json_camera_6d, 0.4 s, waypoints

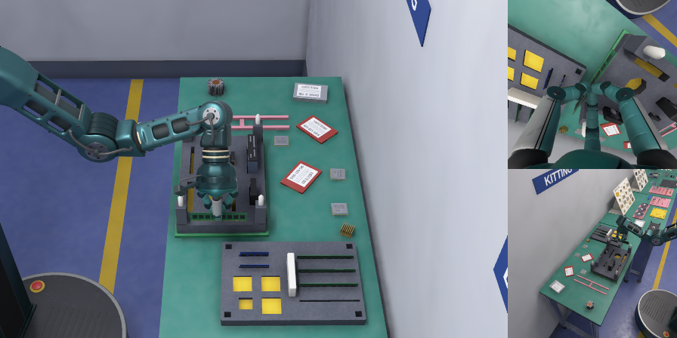R -83 98 1634, 0 70 71, -1 -71 70, 0, tips 0 -11 153, 6 4 152, -6 3 152. Base. Camera 1351, 1 -70 -71
{"arm": {"position": [-0.083, 0.098, 1.634], "rotation": [-1.000, 0.006, -0.011, -0.012, -0.711, 0.703], "gripper": 0.000, "thumb": [0.000, -0.011, 0.153], "index": [0.006, 0.004, 0.152], "middle": [-0.006, 0.003, 0.152]}, "base": [0.000, 0.000, 0.000]}

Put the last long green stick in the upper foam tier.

{"arm": {"position": [-0.090, 0.142, 1.590], "rotation": [-1.000, -0.007, 0.002, 0.006, -0.710, 0.704], "gripper": 0.000, "thumb": [0.000, 0.000, 0.147], "index": [-0.004, -0.003, 0.145], "middle": [0.006, -0.003, 0.144]}, "base": [0.000, 0.000, 0.000]}
